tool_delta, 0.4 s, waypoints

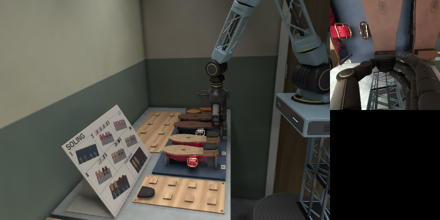R 249 497 1215, 4 100 4, 33 -5 94, 48, tips 0 -35 176, 30 35 178, 0 36 178, -30 25 176. Camera 604, -2 33 94, 100 6 0

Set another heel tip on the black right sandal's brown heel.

R500500502500500500502t500499500i500501500m500501500r500501500
